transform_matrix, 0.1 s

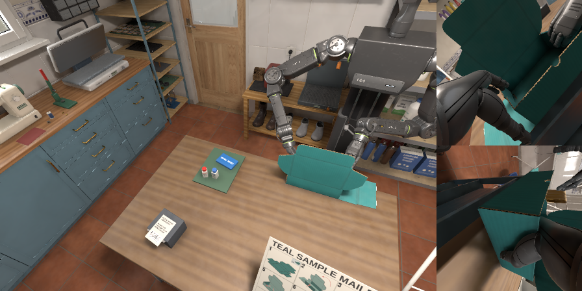R 489 -217 876, 69 -3 -72, -8 99 -13, 4, tips 13 31 104, 17 48 105, 4 48 104, -10 47 102, -24 45 92. L 375 3 938, 27 -3 -96, -96 11 -27, 81, tips 13 10 103, 17 -89 104, 3 -90 105, -11 -90 103, -23 -88 86. Base. Camera 1258 -70 1832, -55 -43 -71, -53 84 -9
right matrix: -0.716 -0.084 0.693 0.489 -0.148 0.988 -0.033 -0.217 -0.682 -0.127 -0.721 0.876; gripper: 0.004; thumb: 0.013 0.031 0.104; index: 0.017 0.048 0.105; middle: 0.004 0.048 0.104; ring: -0.010 0.047 0.102; little: -0.024 0.045 0.092
left matrix: -0.111 -0.957 0.268 0.375 -0.994 0.108 -0.027 0.003 -0.003 -0.269 -0.963 0.938; gripper: 0.081; thumb: 0.013 0.010 0.103; index: 0.017 -0.089 0.104; middle: 0.003 -0.090 0.105; ring: -0.011 -0.090 0.103; little: -0.023 -0.088 0.086
base: 0.000 0.000 0.000

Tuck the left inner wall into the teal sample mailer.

right matrix: -0.704 -0.080 0.706 0.487 -0.148 0.988 -0.036 -0.218 -0.694 -0.130 -0.708 0.866; gripper: 0.000; thumb: 0.016 0.058 0.091; index: 0.016 0.035 0.099; middle: 0.004 0.042 0.102; ring: -0.010 0.043 0.100; little: -0.023 0.046 0.091
left matrix: -0.053 -0.899 0.435 0.324 -0.999 0.053 -0.012 0.037 -0.012 -0.435 -0.900 0.931; thumb: 0.013 0.011 0.104
